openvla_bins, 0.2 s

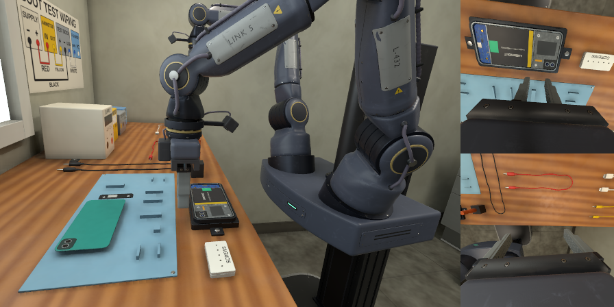R -123 -250 908, -7 96 27, -32 -28 90, 110. L -92 84 485, -7 96 27, 23 28 -93, 31. Camera 1085, 7 -96 -27

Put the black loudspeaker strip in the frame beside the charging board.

128 128 128 128 128 128 255 93 120 141 128 127 127 72
